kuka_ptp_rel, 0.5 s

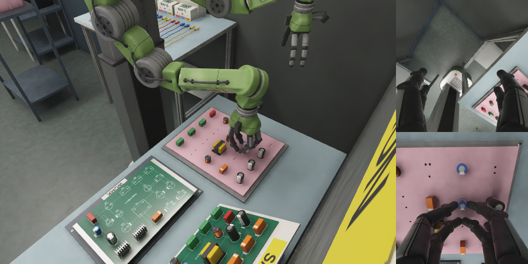R joints -17 17 10 75 134 128 147, 527 -64 24, 0 0 -100, 100 6 0, 14, tips 18 -14 146, 18 16 147, -18 6 147, -18 -8 147. L joints 14 -17 78 57 106 164 -138, 473 295 191, 0 0 -100, 64 -77 0, 126, tips 18 74 147, 18 -74 147, -18 -74 147, -18 74 147. Torso joints 821. Base. Camera 829 -576 682, -49 50 -71, 73 68 -3

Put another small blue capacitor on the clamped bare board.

R: GRIP(0.0)
R: SET_thumb({thumb_x 0.0, thumb_y 27.2, thumb_z -18.7})
R: SET_index({index_x 0.0, index_y -36.4, index_z -28.3})
R: SET_middle({middle_x 0.0, middle_y -34.8, middle_z -32.3})
R: SET_ring({ring_x 0.0, ring_y 34.5, ring_z -31.1})
